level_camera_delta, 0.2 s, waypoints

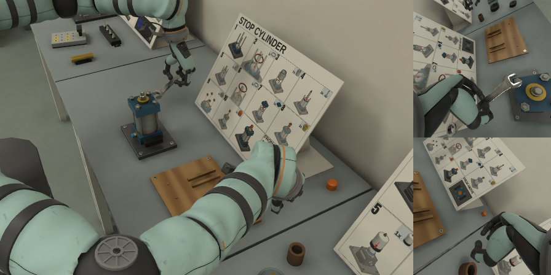R 149 579 494, 0 100 0, 67 0 74, 6, tips 15 26 91, 15 53 92, 6 36 62. L -89 537 882, -40 90 14, -80 -42 43, 3, tips 15 -26 91, 16 -46 91, 5 -38 53. Camera 687, 0 64 77, 100 0 0

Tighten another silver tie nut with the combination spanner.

R500500500500500500501t500499500m500500500 L500510499501498509497t501493496i500503498m500500500
